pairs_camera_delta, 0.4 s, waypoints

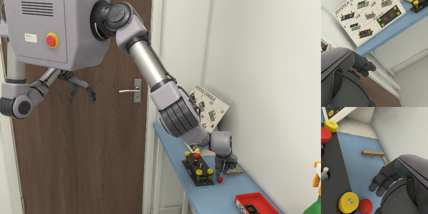R 254 279 1153, -7 94 34, 53 -25 81, 38, tips 15 20 124, 23 73 125, 5 73 125, -11 40 66, -27 38 60. L -400 -25 1379, -6 94 34, -94 7 -34, 96, tips 15 12 123, 26 -105 124, 5 -106 125, -16 -106 122, -40 -102 103. Base. Camera 1484, 6 -94 -34

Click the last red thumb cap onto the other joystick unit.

R: position x=-2 y=+21 z=+8 rotation rx=-0.2 ry=+0.1 rz=-0.3 grip=+1 thumb thumb_x=+0 thumb_y=-1 thumb_z=+0 index index_x=+0 index_y=+1 index_z=+0 middle middle_x=+0 middle_y=+0 middle_z=+0 ring ring_x=+0 ring_y=+0 ring_z=+0 little little_x=+0 little_y=+0 little_z=-1 | L: position x=+0 y=+0 z=+0
